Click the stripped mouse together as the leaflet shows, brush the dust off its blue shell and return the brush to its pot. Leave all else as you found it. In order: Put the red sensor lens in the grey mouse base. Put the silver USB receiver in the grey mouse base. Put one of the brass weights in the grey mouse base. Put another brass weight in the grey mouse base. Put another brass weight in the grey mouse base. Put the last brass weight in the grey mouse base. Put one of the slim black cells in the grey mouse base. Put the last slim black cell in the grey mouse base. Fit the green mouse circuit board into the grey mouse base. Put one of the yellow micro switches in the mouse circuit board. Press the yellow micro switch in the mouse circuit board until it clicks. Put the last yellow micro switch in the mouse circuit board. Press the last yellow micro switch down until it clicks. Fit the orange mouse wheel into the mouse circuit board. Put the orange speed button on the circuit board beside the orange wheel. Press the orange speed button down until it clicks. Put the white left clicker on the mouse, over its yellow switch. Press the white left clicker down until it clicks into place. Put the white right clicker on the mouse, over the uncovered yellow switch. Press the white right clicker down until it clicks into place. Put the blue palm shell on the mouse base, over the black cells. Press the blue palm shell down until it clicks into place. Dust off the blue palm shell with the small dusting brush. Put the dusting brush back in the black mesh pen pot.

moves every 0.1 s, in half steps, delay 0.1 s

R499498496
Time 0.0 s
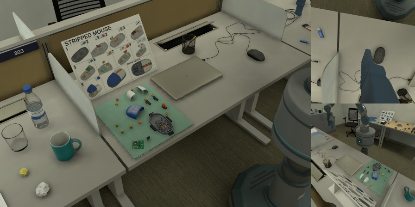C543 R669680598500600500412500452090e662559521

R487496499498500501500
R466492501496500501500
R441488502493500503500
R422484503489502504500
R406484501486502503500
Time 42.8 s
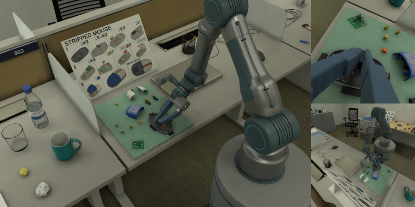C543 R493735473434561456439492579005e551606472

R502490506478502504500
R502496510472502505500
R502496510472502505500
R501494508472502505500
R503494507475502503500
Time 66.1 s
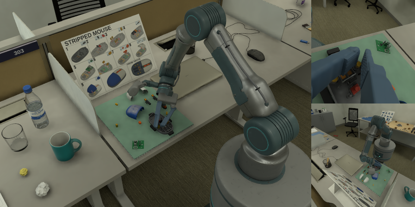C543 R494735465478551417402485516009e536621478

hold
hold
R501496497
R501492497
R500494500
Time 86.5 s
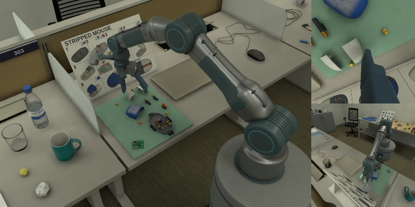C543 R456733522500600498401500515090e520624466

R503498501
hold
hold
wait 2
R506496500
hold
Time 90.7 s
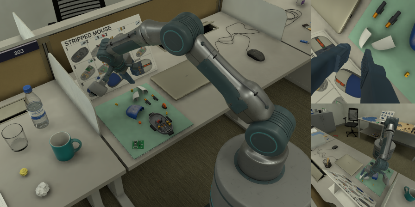C543 R466722527529588537459547422026e517619456

R503502512506438465500
R502508510505440464500
R502508510505442464500
R504508509503444464500
R502508510503444464500
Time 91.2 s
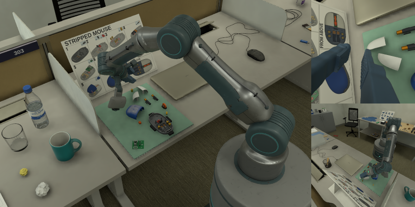C543 R466724530529577557522552418026e514619452

R500510511504444462500
R500512511506444461500
R502512510506444461500
R501512508506446461500
R499512509506446461500
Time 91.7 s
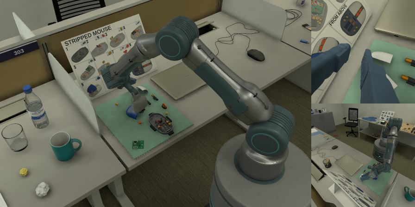C543 R466727533521566573576536446026e513619451

R499514509505448459500
R501514508507446458500
R501516508507446458500
R500514506509452462500
R498510507509460468500
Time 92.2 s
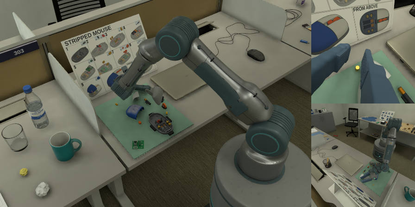C543 R465732535505556582600504492026e513620451

R500508504506470476500
R501504502505480485500
R503500501502490493500
R502498499
hold
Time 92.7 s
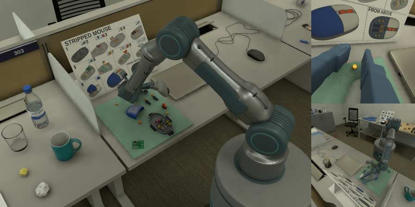C543 R465734536496553585598487512026e513621453

hold
hold
R503508501501502502500
R504520499500504500500
R502522499
R502512499
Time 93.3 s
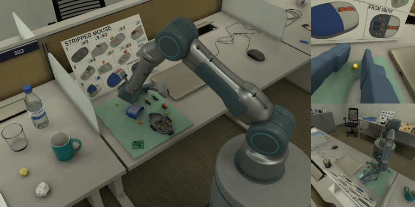C543 R465736536498553585599488511026e512622453

R502504499
R499500498501500502500
R497498499
hold
hold
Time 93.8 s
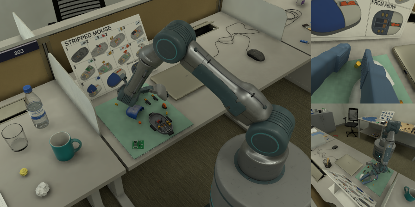C543 R464738536498553585599488510026e511624454

R502496499500500500482
hold
hold
hold
hold
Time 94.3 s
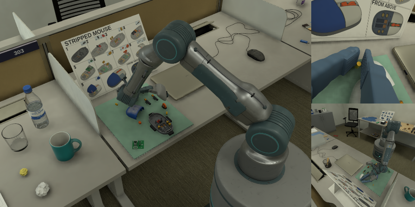C543 R464738536498553585599488510009e511624453

hold
R502492499
R504486499
R509476490
R516468476
R524458458498500501500
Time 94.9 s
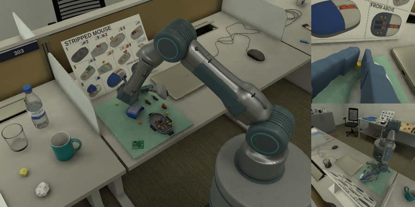C543 R465736536498553585599488510009e512622453

R534454444496502500500
R544460427
R550470414497502499500
R554482408497500499500
R556490407
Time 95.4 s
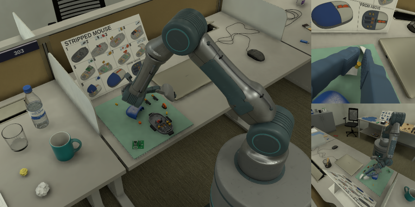C543 R473726519498555584599488510009e518609442

R556498407499502498500
R554502408
R554506408500502496500
R554506408
R555510405501500497500
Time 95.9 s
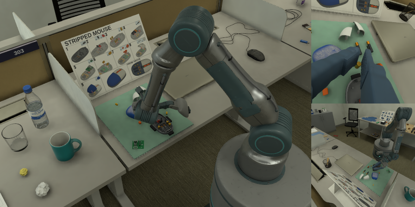C543 R486726495499555583599487510009e521602429

R554514408504500499500
R546520421504500499500
R538526438503500497500
R525524464
R511520485
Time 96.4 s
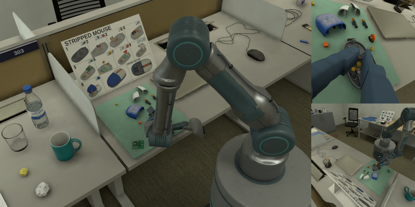C543 R498730473499552585598485510009e517603416

R506518498
R502516499
R502510499
hold
hold
